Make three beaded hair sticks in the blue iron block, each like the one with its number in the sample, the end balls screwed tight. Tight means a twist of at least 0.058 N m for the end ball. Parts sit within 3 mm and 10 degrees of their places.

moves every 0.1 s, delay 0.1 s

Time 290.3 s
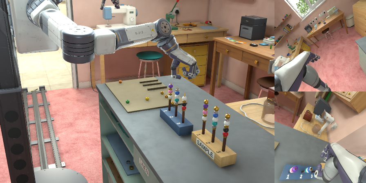C522 R549597530500600501600500497012t517528606i517567607m506544574r490540566l479539559e463551474 L458549723500600500422500437096t515512623i521394624m504394625r487393622l472396602e368538732

R504516561500512500500
R504520559500512500500i500501500m500500501
R504523558500511500500
R504525557500511500500
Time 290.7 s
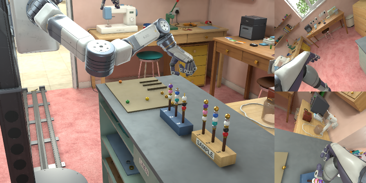C522 R551602553500600500598500481012t517528607i517567608m506544575r490540566l479539559e476566491 L458549723500600500422500437096t515512623i521394624m504394625r487393622l472396602e368537732

R504526557500511500500
R503525556500512500500e519519557
R503524557500512500500
R503525557499511500500
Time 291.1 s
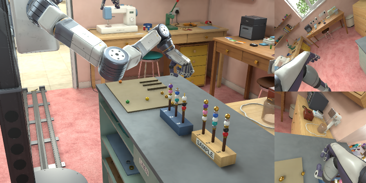C522 R551611575500600501594500467013t517528607i517567608m506544575r490540566l479539559e484576512 L458549723500600500422500437096t515512623i521394624m504394625r487393622l472396602e368537732

R504526557499511500500
R504525556500511500500
R504524556500512499500
R503525556500511499500
